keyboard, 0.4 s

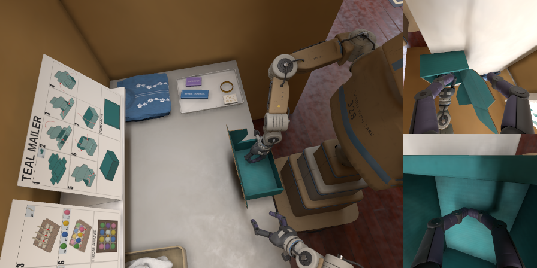R 142 1129 426, -25 96 -13, 95 27 16, 0, tips 0 -10 144, 0 3 142. L 144 993 148, -43 66 62, -90 -24 -36, 65, tips 0 41 146, 0 -40 147. Base. Camera 1942, -8 89 46, 100 9 0

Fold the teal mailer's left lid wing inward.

L> a88 f1 s29 i16 q12 l5
